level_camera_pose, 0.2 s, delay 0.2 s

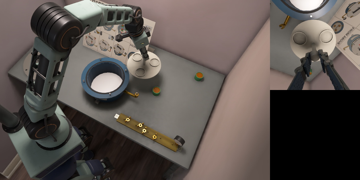R 49 836 651, 23 97 9, -38 0 93, 25. Camera 1072, 0 88 48, 100 0 0
R512709413523597509462500593025

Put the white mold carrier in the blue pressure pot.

R487704407523597507468500595016
